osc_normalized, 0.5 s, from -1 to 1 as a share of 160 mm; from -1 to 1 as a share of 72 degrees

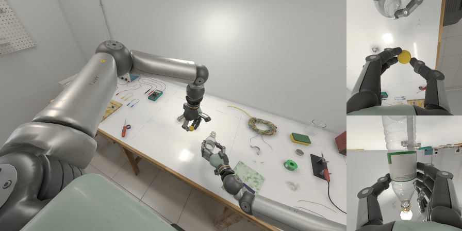R 591 70 116, 74 63 -22, -65 76 0, 49, tips 0 -35 144, 23 31 146, 0 31 146, -23 30 146. L 582 195 210, 1 1 -100, -96 27 -1, 25, tips 0 21 144, 23 -14 146, 0 -22 146, -23 -86 142. Camera 126 41 767, 61 35 -71, 49 -87 0

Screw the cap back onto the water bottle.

[0.000, -0.002, 0.000, 0.000, 0.000, 0.000, 0.46, 0.000, 0.000, 0.000, 0.000, 0.000, 0.000, 0.000, 0.000, 0.000, 0.000, 0.000, 0.000, 0.083, -0.585, 0.371, -0.001, 0.002, 0.198, 0.84, 0.000, -0.008, -0.001, 0.000, 0.006, -0.005, 0.000, 0.000, 0.000, 0.000, 0.042, 0.013]
